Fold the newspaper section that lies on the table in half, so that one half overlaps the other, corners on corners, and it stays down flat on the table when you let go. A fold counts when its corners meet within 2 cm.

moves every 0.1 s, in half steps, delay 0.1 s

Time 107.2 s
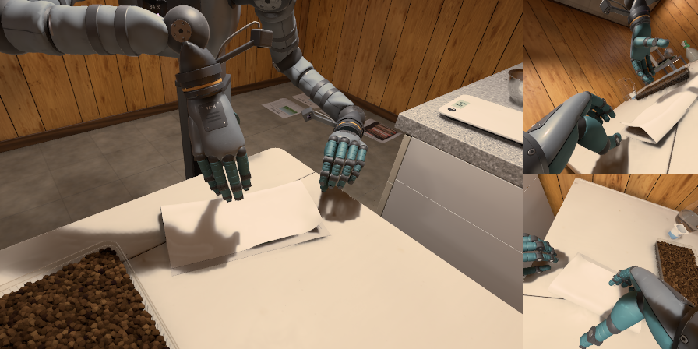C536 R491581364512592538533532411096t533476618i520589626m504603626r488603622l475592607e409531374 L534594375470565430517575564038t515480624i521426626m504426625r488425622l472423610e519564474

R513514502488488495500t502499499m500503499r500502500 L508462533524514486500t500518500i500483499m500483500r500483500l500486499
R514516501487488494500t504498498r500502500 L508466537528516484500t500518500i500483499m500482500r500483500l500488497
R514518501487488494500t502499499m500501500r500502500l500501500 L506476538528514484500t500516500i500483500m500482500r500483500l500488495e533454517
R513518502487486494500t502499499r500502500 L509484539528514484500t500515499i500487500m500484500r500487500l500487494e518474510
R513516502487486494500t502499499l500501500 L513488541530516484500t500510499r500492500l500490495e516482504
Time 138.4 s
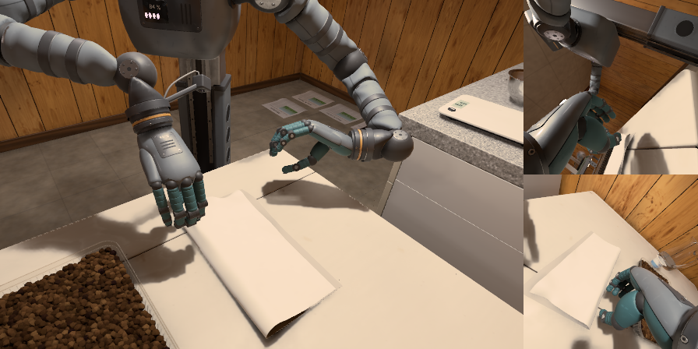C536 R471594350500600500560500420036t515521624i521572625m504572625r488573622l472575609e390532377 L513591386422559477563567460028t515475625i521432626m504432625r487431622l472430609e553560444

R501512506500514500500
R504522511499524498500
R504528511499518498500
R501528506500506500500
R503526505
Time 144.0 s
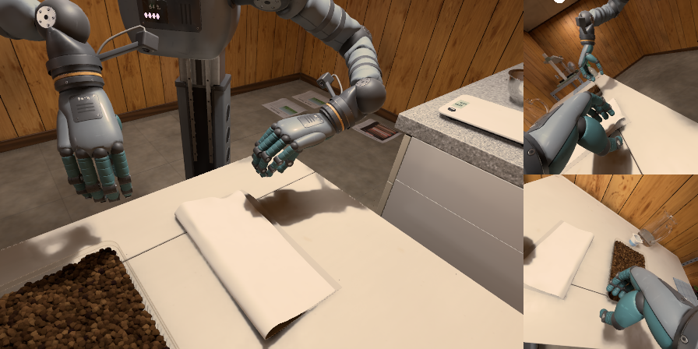C536 R446578347501600509540508409036t515522624i521573625m504572625r488573622l472575609e370522385 L506591380465594498584532544042t515482625i521425626m504424625r487423622l472422609e557549452

R463492501510510501500 L478498483521490473500
R463496501509512499500 L474498483520492472500
R464498502509510499500 L471498482518496471500
R472498503507508500500 L472504484513498478500
R480498502504506500500 L481508488510498485500
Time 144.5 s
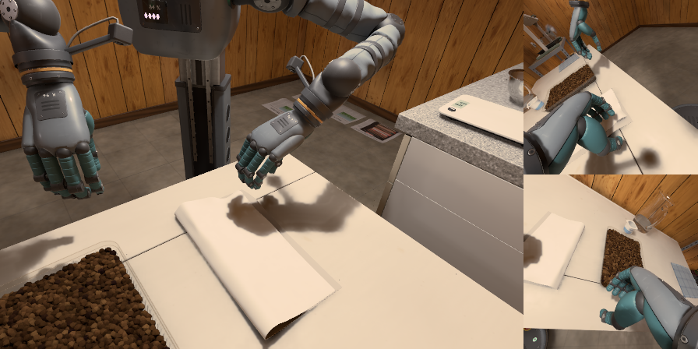C536 R437577348502598518531516406036t515522624i521573625m504572625r488573622l472575609e366520389 L500592375489599513586502551042t515482625i521425626m504424625r487423622l472422609e567537431

R486498504503504501500 L491512493509496488500e505480449
R486498504503504501500 L491512493507496489500e489530469
R486498504504504500500 L482510492506500487500e476564470
R483498503504506500500 L475512489508502486500
R482500501504506500500 L476514486508502486500
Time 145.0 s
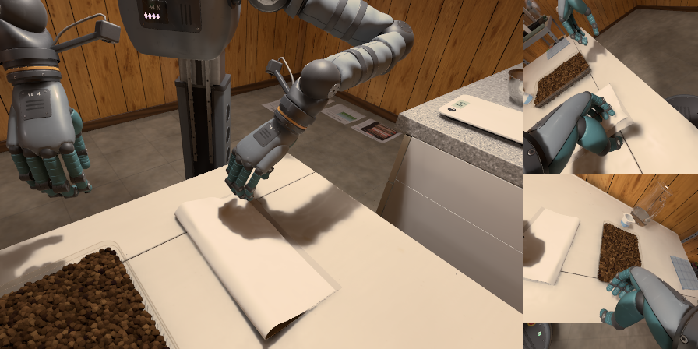C536 R433576348503598521527519406036t515522624i521573625m504572625r488573622l472575609e364520390 L498595373500598520584489552042t515482625i521425626m504424625r487423622l472422609e565540422

hold
L496500500501500497500
hold
hold
hold
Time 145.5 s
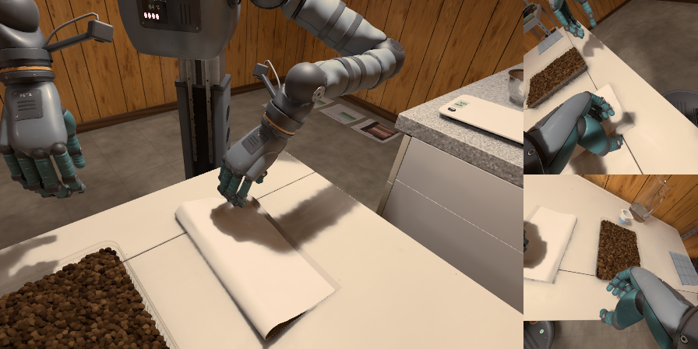C536 R432577348503597522525521405036t515522624i521573625m504572625r488573622l472575609e363520391 L495596371506597523584483551042t515482625i521425626m504424625r487423622l472422609e561548416

L498514501
L498528501
L499534503
L502532503
L515518510500506500500
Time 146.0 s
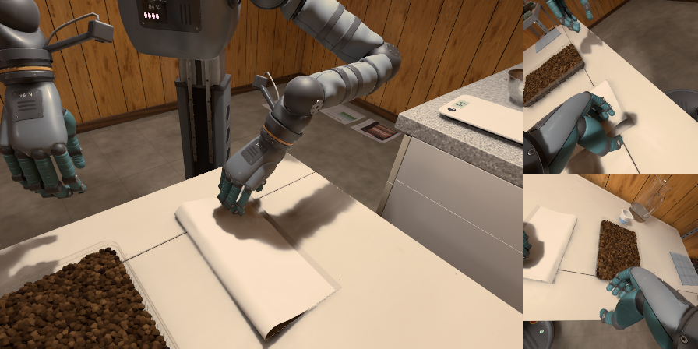C536 R432577348503597522525521406036t515522624i521573625m504572625r488573622l472575609e363520391 L495603371505597523584483551042t515482625i521425626m504424625r487424622l472422609e560550418

L533506520500510500500
L552506532500516500500i500499500
L561506541501520502500
L553506534501516502500e526416505
L538506524502510499500e517430493
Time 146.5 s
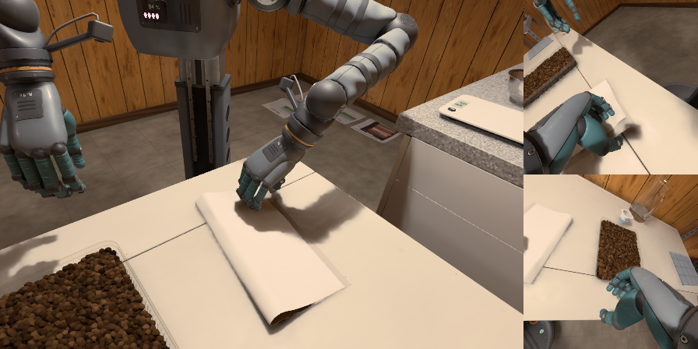C536 R432577348503597522525521406036t515522624i521573625m504572625r488573622l472575609e363520391 L507603378506598521591486540043t515482625i521424626m504424625r487424621l472422609e568532422

R498500501 L530506519502508499500m500500501e509452495
L528506520502508499500e504478507
L528504523502508499500r501499501e501510530
L538504529502512499500m500500502e497534550
L556506536502518499500e492542565
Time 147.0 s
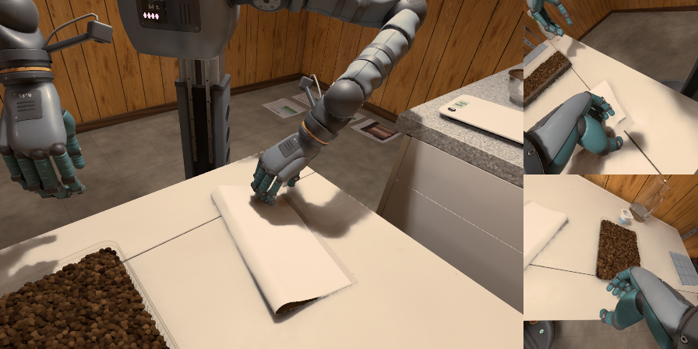C536 R432577348503597522525521406036t515522624i521573625m504572625r488573622l472575609e363520391 L513603381506598520593487533043t515482625i521424626m504424625r488424622l472422609e569528425

L568506544502522499500e484546572
L571506546503522501500e480542565
L569506546503524501500e478540553
L569506546502524499500r499500500e476538542
L563506540502520499500e478532529
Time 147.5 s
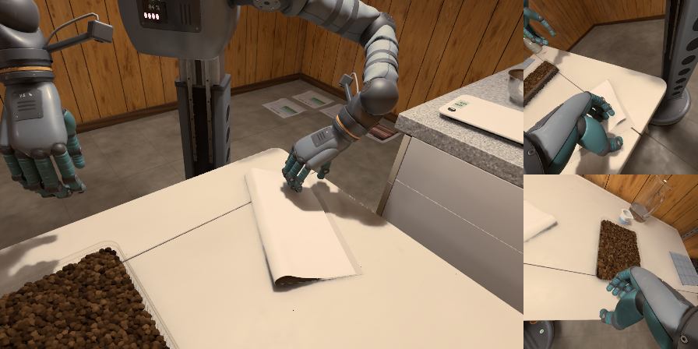C536 R432577348503597522525521406036t515522624i521573625m504572625r488573622l472575609e363520391 L532604392508598517599490512042t515482625i521424625m504424625r488423622l472422609e562543446

L550506533503516498500m500499501r499500499e487518517
L537508523503512505500e494508506
L523512512502506520500
L513516506499502531500
L510516506500500535500
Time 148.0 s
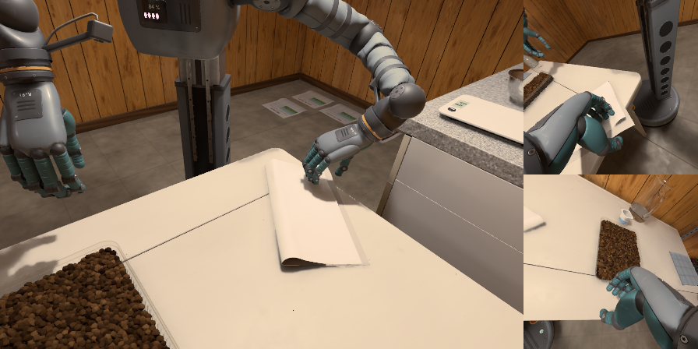C536 R432577348503597522525521406036t515522624i521573625m504572625r488573622l472575609e363520391 L540605396494599516600505504043t515482625i521424626m504424625r487423621l472422609e560547448

L509516504501500534500m500499501e503510477
L508516505499502531500e505504474
L505512504499502522500
L502508503501500509500
Li500501500
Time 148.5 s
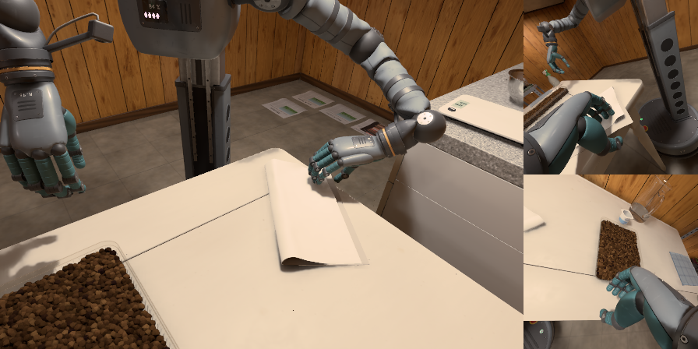C536 R432577348503597522525521406036t515522624i521573625m504572625r488573622l472575609e363520391 L541607396470594515595530503043t515482625i521424626m504423625r487423621l472422609e560549444

Lm500501501
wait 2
Lm500502501
hold
Lt500498500i500502500r500501500l500502500
L498506504500500500500t500494500i500506500m500506500r500505500l500506500
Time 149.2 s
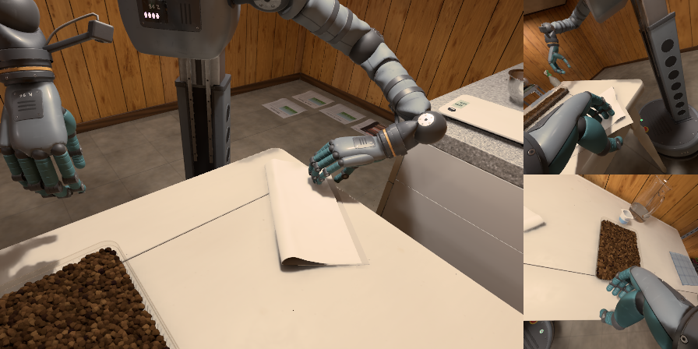C536 R432577348503597522525521406036t515522624i521573625m504572625r488573622l472575609e363520391 L541607396470594515595530504043t515482625i521424626m504423626r487423621l472422609e560549444

L495506503500502504500
L493506504t500494500i500506500m500501500r500504500l501506500
L492504502t500497499i500503499m500501500r500506500l501505500
L490502503r500503501l500501500
L490502503501500495500t500498500i500503500m500504501r500503501l500501500
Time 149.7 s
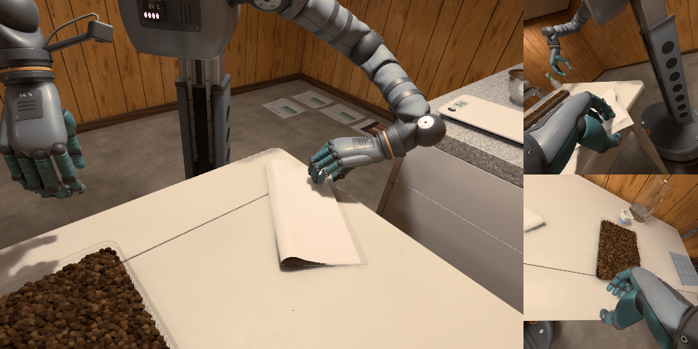C536 R432577348503597522525521406036t515522624i521573625m504572625r488573622l472575609e363520391 L539607396467593516594533503030t515475624i521431625m504428625r487430621l473430609e560550444

L492502502
Lm500504500
Lt500494498i500503499m500502499r500504500l500505500
Lt501487496i500506498m500504499r500505500
hold
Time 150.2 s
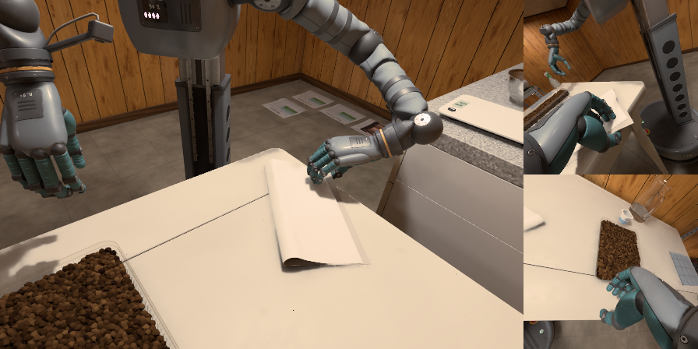C536 R432577348503597522525521406036t515522624i521573625m504572625r488573622l472575609e363520391 L538606396469594516595531503026t515473624i521434625m504431625r487433621l472432609e560549444

Lt500493499r500501500
Lt500497500i500502500m500501500r500501500
Lt500500501i500501500l500501500
Lt499501500
L498504504500500493500t500496499i500503500m500502500l500502500
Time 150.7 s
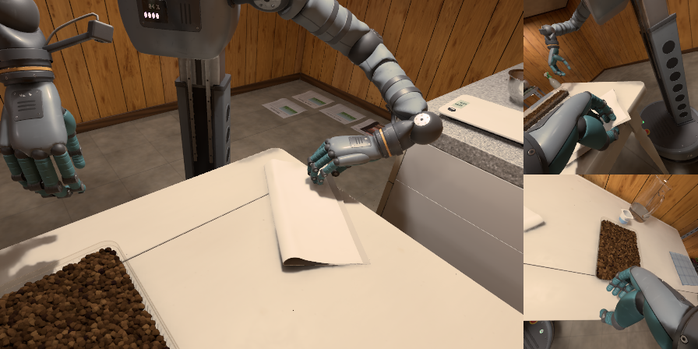C536 R432577348503597522525521406036t515522624i521573625m504572625r488573622l472575609e363520391 L538606396468594516595531503015t516465623i521437624m504433625r487434621l472435609e559549444

L492500502502498483500t501489496i500506498m500504499
L488498503503498473500t501486496i500508498m500505499r500502500
L485498502502500468500t501488496m500505499
L483498503501500467500r500501500l500501500
L485498502503500466500t500488496i499504499m500504500r500501500l500502500
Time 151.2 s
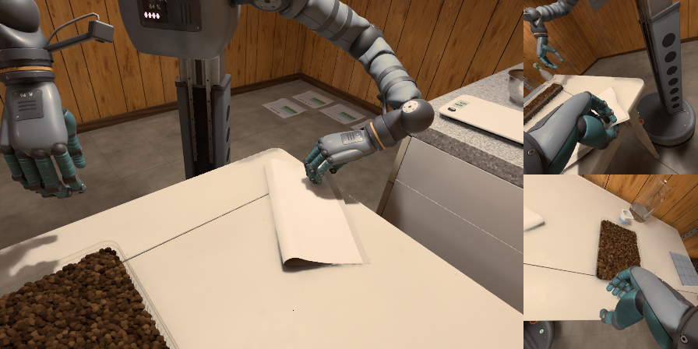C536 R432577348503597522525521406036t515522624i521573625m504572625r488573622l472575609e363520391 L537605396487598516599512503006t517461622i521443623m504436624r487437621l472437609e560546448

L488500503503500466500i499505499e502496503
L489500502501500467500m500503500e498504501
L490502503501500467500l500501500
L492502502502500468500t500492497i500504499l500501500
L494502501502500476500t500494498i500503499
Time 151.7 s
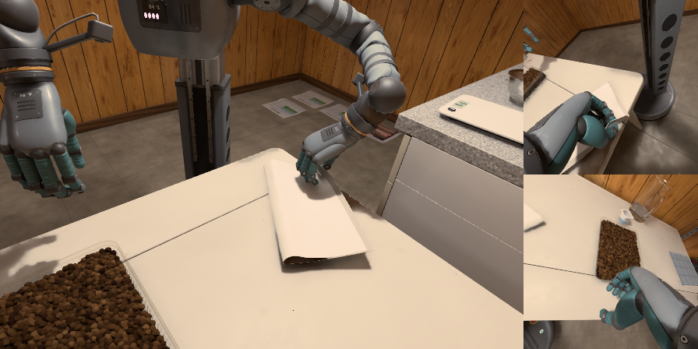C536 R432577348503597522525521406036t515522624i521573625m504572625r488573622l472575609e363520391 L535604396514597517599485503003t516459622i520444624m504439623r487439620l472439609e560545449

Lt500495499i500502500l500501500
L499504503500498496500t500496499i500501500m500501501
Lt500497499m500500501
Lt500498499l500501500
Lt499499500i501499500r500498501
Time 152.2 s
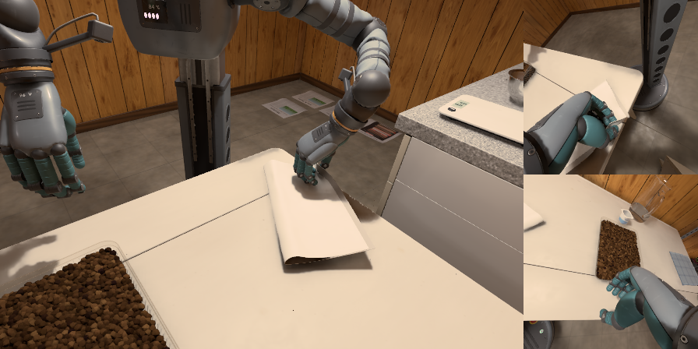C536 R432577348503597522525521406036t515522624i521573625m504572625r488573622l472575609e363520391 L534604396525595518597474504005t516461623i520444624m505439623r487438620l472441609e561544447

Lt499499500
hold
Lt500498500i500499501
L504504502500500500500t500499500i500498501m499499502
L506502503501500506500t500503500i500494501m499495502r500495501l500495501
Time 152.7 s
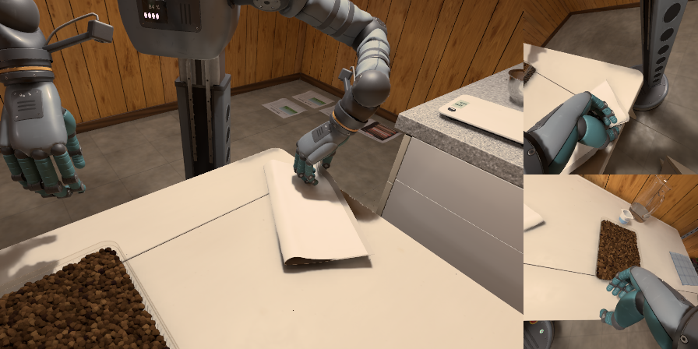C536 R432577348503597522525521406036t515522624i521573625m504572625r488573622l472575609e363520391 L534604396525595517597474504008t516464624i521443624m505439623r488438621l472441609e561544448

L511504503502500511500t499512500i500486501m500489502r500489501l500488501
L514506504501500513500t499516500i500483501m500486501r500487501l500483500
L514506504500500516500t499515500i500485500m500486501r500487501l501489500
L512506505500500516500t500511500i500488500m500487502r500488501l501491499
L511506503499500514500t500505500i500492500m500490502r500490501
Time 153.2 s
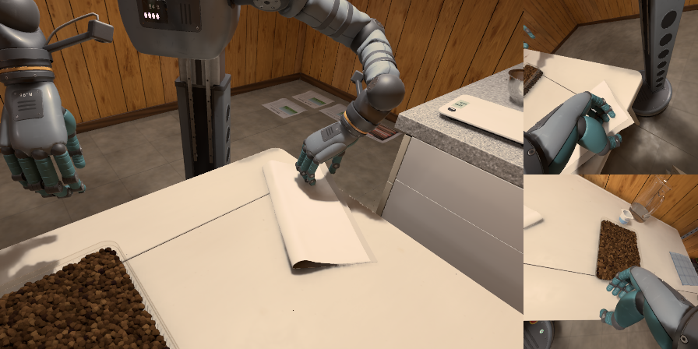C536 R432577348503597522525521406036t515522624i521573625m504572625r488573622l472575609e363520391 L537604396512598517599487504039t515481624i521426625m504428624r488428621l472425610e560545449

L509506504500500512500t501500500m499492502r500491501
L509506504501500506500t500498500m499493502
L508506502502500503500i500502500m499495502
L506506503t500499500i500504500r499496501
Lm499498502r499498501
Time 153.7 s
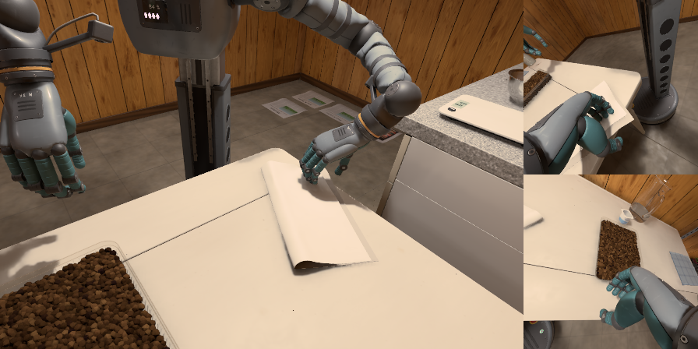C536 R432577348503597522525521406036t515522624i521573625m504572625r488573622l472575609e363520391 L539604396503599517600496504047t515483624i521421625m504421625r488420621l473421609e560546449

Lm499499502
Lm499501502r500500501
Lr500501500
Lm500502502r500501500
L504506502r500501500
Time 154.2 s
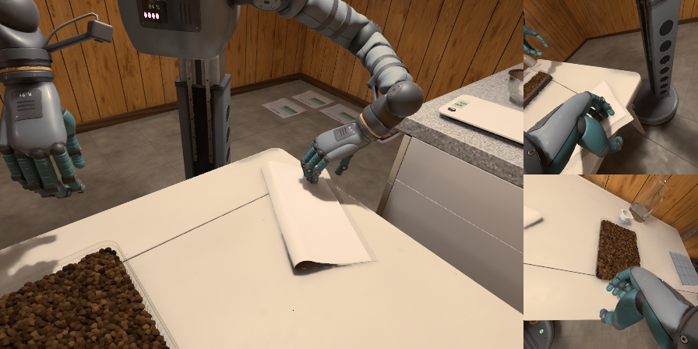C536 R431577348503597522525521406036t515522624i521573625m504572625r488573622l472575609e363520391 L539604397503599517600496504045t515483624i521424625m504421625r487421622l473421609e560546449

L504502502m500502501r500502500
L504498502m500503501
L502492503
L499484503m500502500
L498472501r500501500
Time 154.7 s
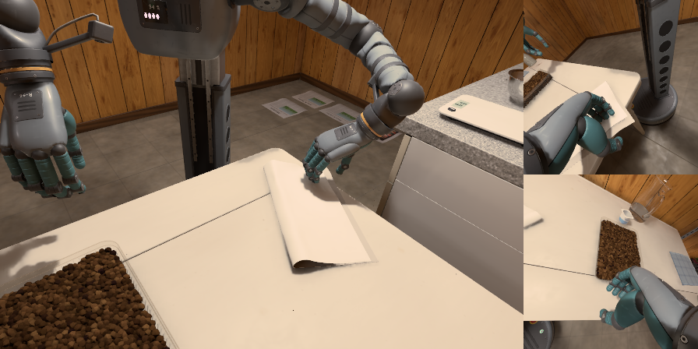C536 R432577348503597522525521406036t515522624i521573625m504572625r488573622l472575609e363520391 L540603397504598517600496504044t515483624i521424625m504424627r487423622l473421609e560546449

L498466501m500500499
L499476503
hold
L497498502
hold
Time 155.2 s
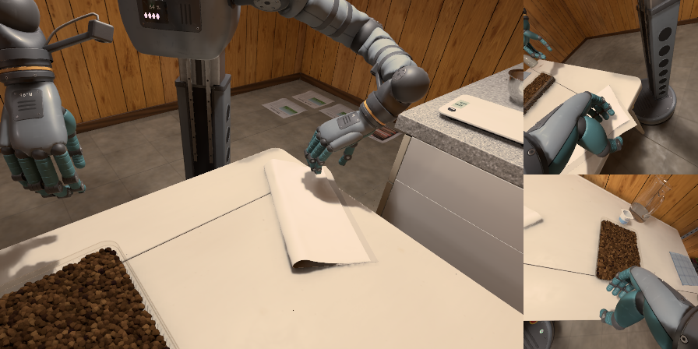C536 R432577348503597522525521406036t515522624i521573625m504572625r488573622l472575609e363520391 L540597397504598517600495504043t515483624i521424625m504424626r487424622l473421609e560545450

hold
L498504520495496499500
L498510543490488499500
L497518539492488498500e459530552
L498526517e473530518
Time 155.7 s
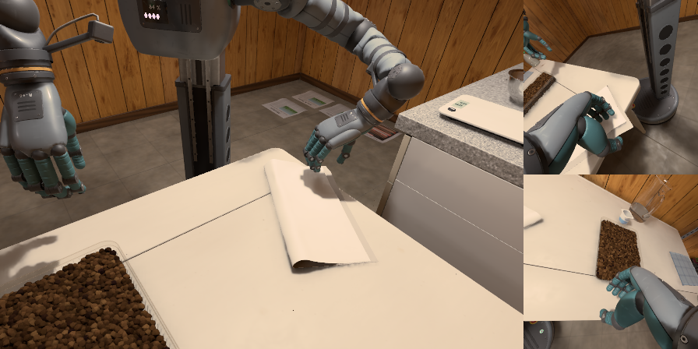C536 R432577348503597522525521406036t515522624i521573625m504572625r488573622l472575609e363520391 L540599401504599514600495508043t515483624i521424625m504424626r487424622l473421609e557546457

L499528503
L500526500501500502500
L496518498497500511500
L495512496497500523500m500499500
L500514496497500530500r500499500
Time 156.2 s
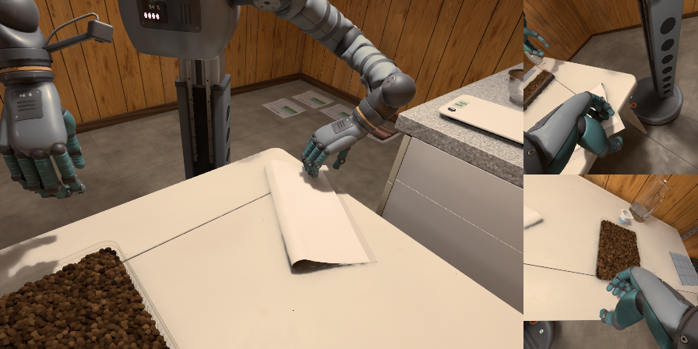C536 R432577348503597522525521406036t515522624i521573625m504572625r488573622l472575609e363520391 L539605402498599511599501511042t515483624i521424625m504427624r487425622l473421609e553552458

L504514500498500532500m499496501e506506483
L505512501497500527500m499496502r500498500e507502484
L504512502497500523500m499495502e504506484
L501510502499500514500
L499506503500500504500m499496503
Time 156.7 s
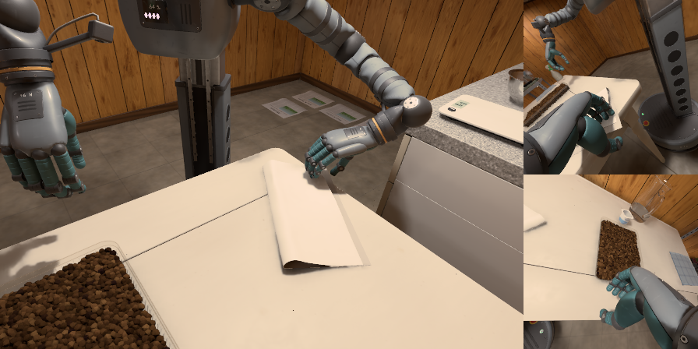C536 R432577348503597522525521406036t515522624i521573625m504572625r488573622l472575609e363520391 L539607402472596509596527510043t515482624i521424625m504425624r487423622l473421609e554553454

Lm499496503r500501500
hold
hold
Lm500498502
hold
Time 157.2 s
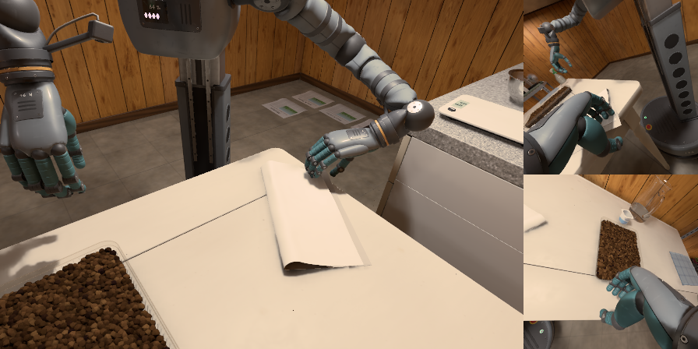C536 R432577348503597522525521406036t515522624i521573625m504572625r488573622l472575609e363520391 L539607401471595508595529510044t515482624i521424625m504423625r487424622l473421609e553553454

Lm500499502
hold
Lt500496500i500504500m500505500r500505500l500504500
L495506503502500499500t500490500i500510500m500511500r500510500l500510500
L492506502501500502500t500488500i500511500m500513499r500512500l500512500
L492506502t500489500i500511500m500500499r500507500l500511500
L495506503t500498499i500501499m500503499r500503500l500504500
L495506503t500501500i500501500r500502500
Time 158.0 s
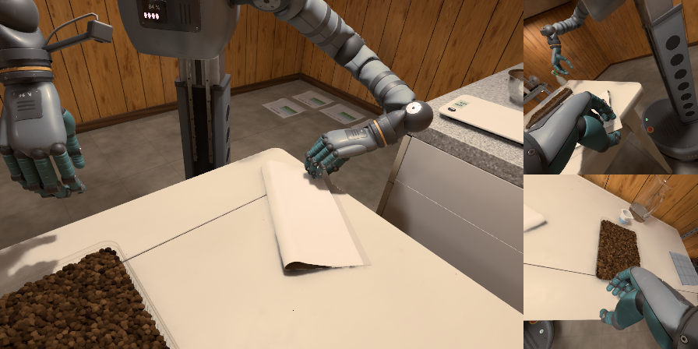C536 R431577348503597522525521406036t515522624i521573625m504572625r488573622l472575609e363520391 L537606401469595508595531510024t515471624i521435625m504429625r487435622l473434609e553554454

L494504501501500495500t500498500i500503500m500507501r500504500l500501500
L492502502503498489500t500497501i500503501m500509501
L489500502504498484500t500496500i500503500m500504500
L488500503504500475500t500494498i500504499r500503500l500503500
L487500501504500467500t501486496i500508498m500503499r500504500l500504500
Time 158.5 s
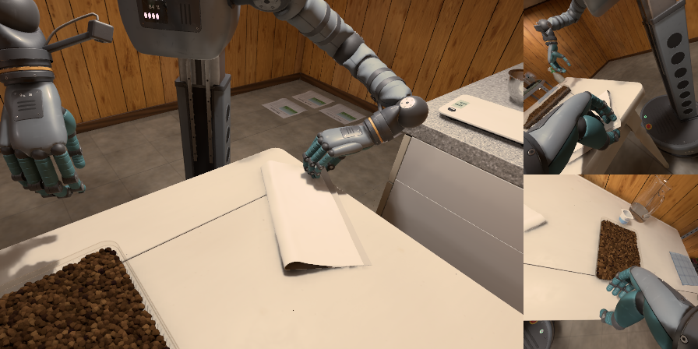C536 R432577348503597522525521406036t515522624i521573625m504572625r488573622l472575609e363520391 L535606401477597509597522510016t515468625i521439625m504435625r488439621l473436609e553553456

L487500501506500466500t501483494i499509497m500504499
L488500503506500466500t501487496
L489500502505498465500t501493497m500501500l500501500e498500504
L490500503504498463500t501496499i500504499m500500501e493510500
L492500502505500465500t501497499i500503499l500501500
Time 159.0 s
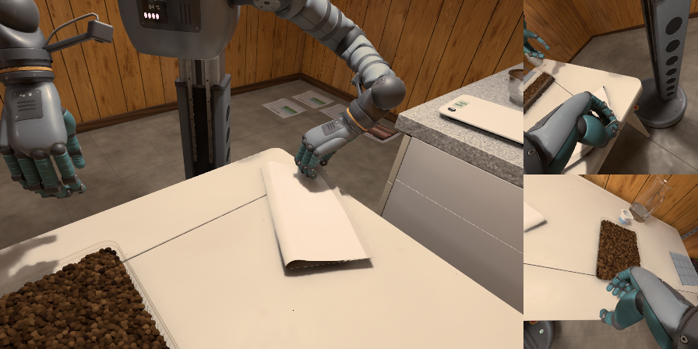C536 R432577348503597522525521406036t515522624i521573625m504572625r488573622l472575609e363520391 L533605401508599513599491511002t515459622i520444624m504439623r488443621l472440609e553551458

L494500501504500472500t501498500i500502500
L497502502503500485500t501499500m500499502r500500501l500501500
Lt501500500i500501500
Lt501500500m500498502r500501500l500501500
Lt500501500i500499500
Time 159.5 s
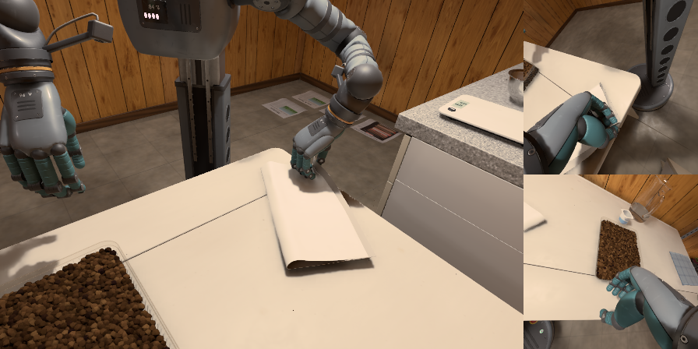C536 R432577348503597522525521406036t515522624i521573625m504572625r488573622l472575609e363520391 L533604401524596514596475510005t515462623i520444624m504440623r488444622l472442609e554551457

hold
Lt500501501
hold
hold
L505502504500498504500i501499501
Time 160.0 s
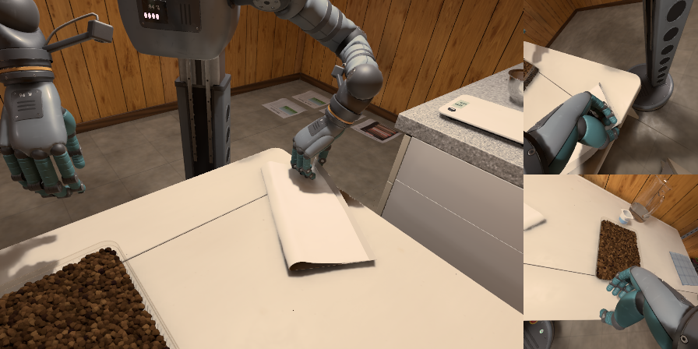C536 R432577348503597522525521406036t515522624i521573625m504572625r488573622l472575609e363520391 L533604401524596514596475510009t515466625i520444624m504440623r488445621l472442609e554551457

L510502506499498510500t500502500i501496501m500495502r500496501l500497501
L513502506498500513500t500509500i500489501m500490502r500488501l499490501
L514504504500500512500t500515500i500483501m500486502r500484500l498484500
L512504505500500512500t500514499i500484500m500487501l500488500
L509504504499500510500t500510499i500486500m500487502r500487500l501490499
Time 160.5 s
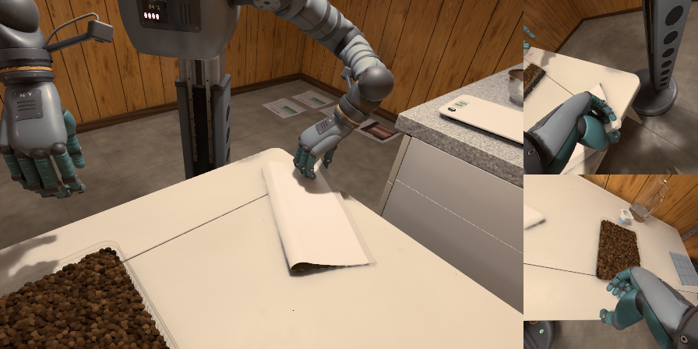C536 R432577348503597522525521406036t515522624i521573625m504572625r488573622l472575609e363520391 L535604401515598513598483511024t515474625i521435625m504434624r488436622l471433610e553551458

L509504504500500507500t500504500i500489500m499490502r500488500l502494499
L509504504t500501500i500491500m499491502r500489500
L509504504
L506504503502500499500t500499500i500497500m499494502
Li499500500r500499500
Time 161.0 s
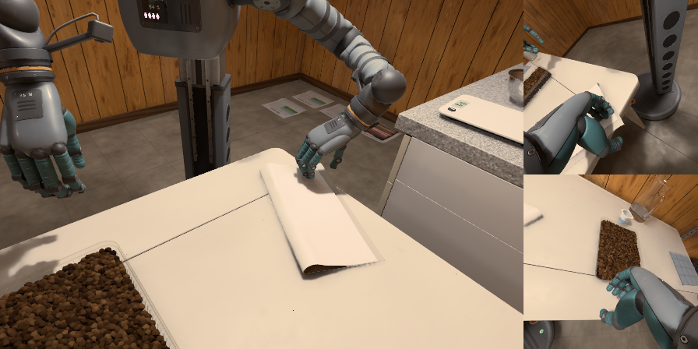C536 R432577348503597522525521406036t515522624i521573625m504572625r488573622l472575609e363520391 L537604401509599512599490511047t515483624i521420625m504423624r488419621l473422609e553551458

Li500504500m500497502r500501500
Li500505500r500503500
Lm500498502r500505500
Li500502500m500498503
L502502503m499499503
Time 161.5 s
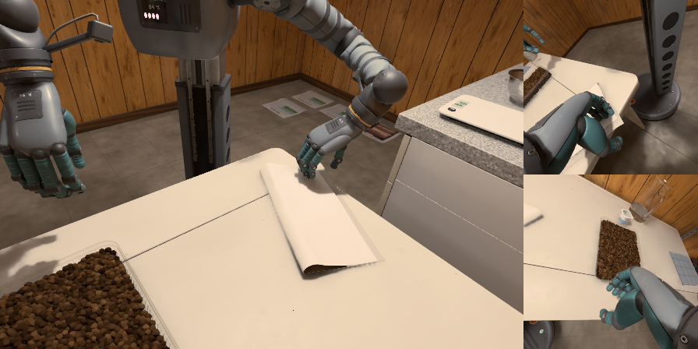C536 R432577348503597522525521406036t515522624i521573625m504572625r488573622l472575609e363520391 L537604401509599513599490511045t515482624i521423625m504422625r488421621l473422609e553551458

L502496503
L502490503
L500480500
L496472489m500501499
L492468482m501503498
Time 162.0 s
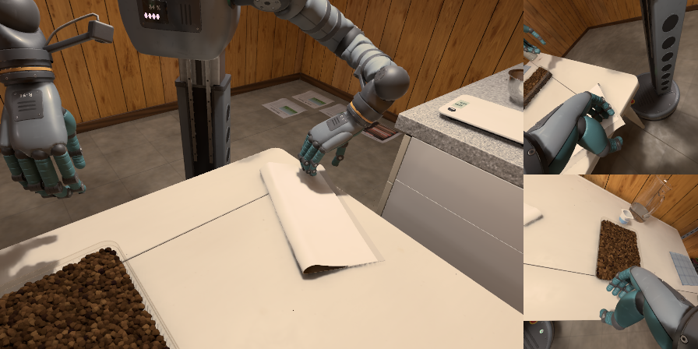C536 R432577348503597522525521406036t515522624i521573625m504572625r488573622l472575609e363520391 L538601401509599513599489511045t515482624i521424625m503421627r488423621l473422609e554550457

L494478485
hold
hold
hold
hold
L498508513499492505500
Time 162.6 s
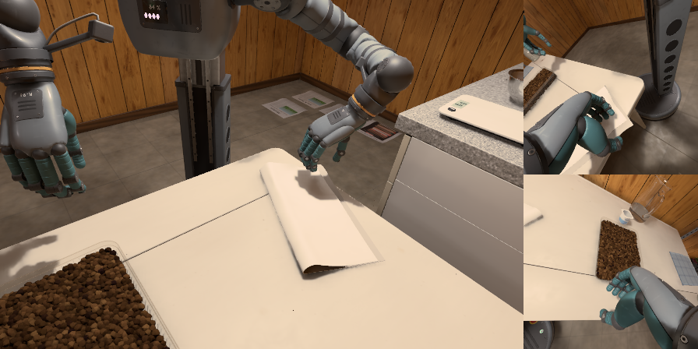C536 R432577348503597522525521406036t515522624i521573625m504572625r488573622l472575609e363520391 L537597398509599513599489511043t515482624i521424625m504424626r488423621l473422609e555550455

L497516523498484508500
L498522520498488508500
L501526509498496508500
L501528502498500508500
L503526501499500510500
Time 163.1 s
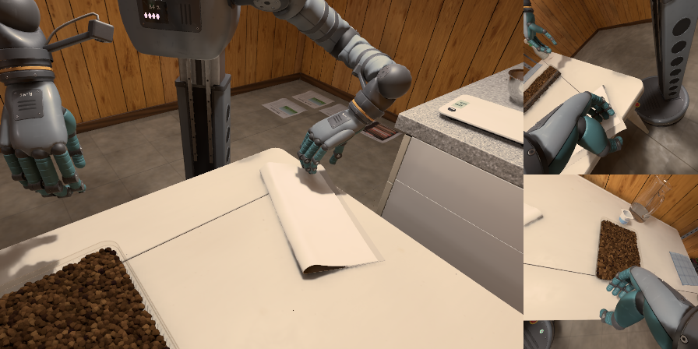C536 R432577348503597522525521405036t515522624i521573625m504572625r488573622l472575609e363520391 L537603402501599512598497518043t515482624i521424625m504424626r488423621l473422609e551553460

L505518504496500516500
L511512507494500522500
L511512507496500525500
L509512507497500523500
L505510504498500513500
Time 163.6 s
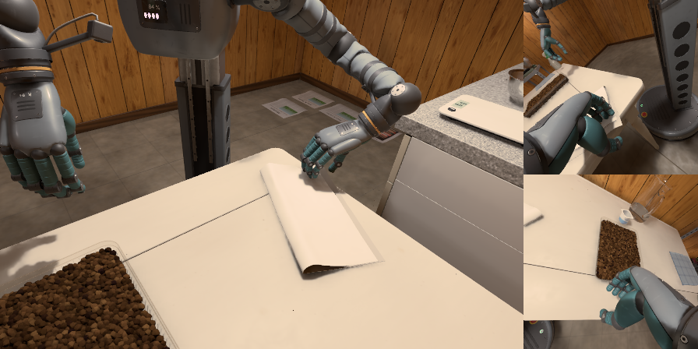C536 R432577348503597522525521406036t515522624i521573625m504572625r488573622l472575609e363520391 L538606402481598508597517518044t515482624i521424625m504423625r488423621l473422609e550555458

hold
Lm499502501
hold
Lm499503501
L499506503502500499500t500496500i500504500m500504501r500504500l500505500
L498506504503500501500t500490500i500510500m500500501r500510500l500511500
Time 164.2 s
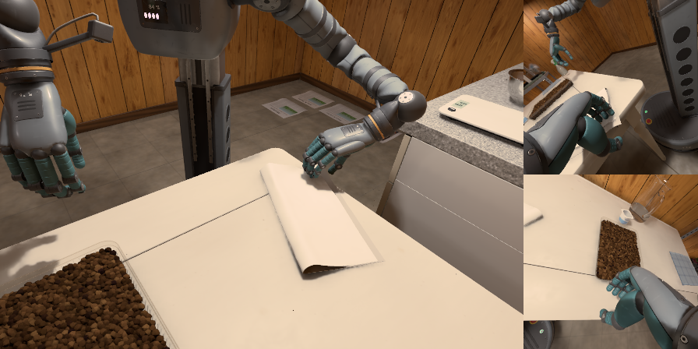C536 R432577348503597522525521406036t515522624i521573625m504572625r488573622l472575609e363520391 L538606402476597507596522518042t515481624i521425625m504424625r488424621l473423609e550556458

L497506502t500488500i500511500m500499500r500512500l500513500
L494506501502502499500t500489500i500511500r500512500l500512500
L492504502t500500499i500501500m500501501r500502500l500499500
L492504502t500495498i500503499m500504500r500501500l500498500
L494504501t500498500i500504500m500503500l500502500
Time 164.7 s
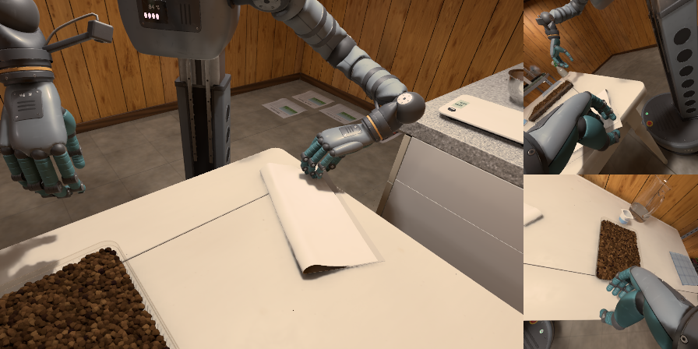C536 R432577348503597522525521406036t515522624i521573625m504572625r488573622l472575609e363520391 L536606401475597507596523517025t515470624i521436625m504425625r488435621l472433609e549556458

L492502502503500494500t500499501m500508500
L489500502504500486500t500499501i500503500m500511500
L487500501504500479500t500497500i500502500m500512500
L487500501505498474500t500496499i500502500m501500500
L489502502507498468500t501488496i500507498m500500499r500501500l500501500
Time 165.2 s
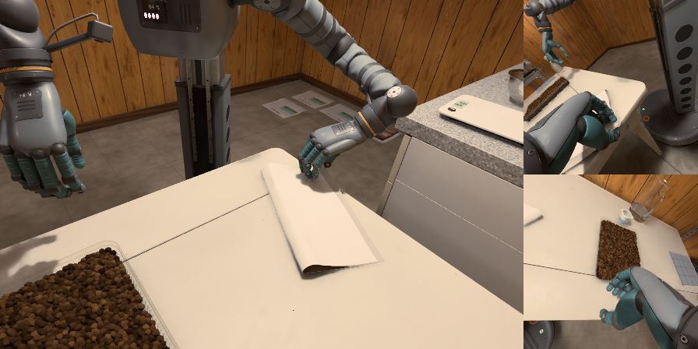C536 R431577348503597522525521406036t515522624i521573625m504572625r488573622l472575609e363520391 L533605401488599509598510518013t515467624i521441625m504435625r488435621l472438609e549555459

L489502502507500465500t502482494i500510497m500501499r500502499
L487500501508500463500t502482494i499510497l500501500
L487502501508500463500t501487495
L489502502508500463500i499508497l500501500
L489502502506500464500t502487495m500500501
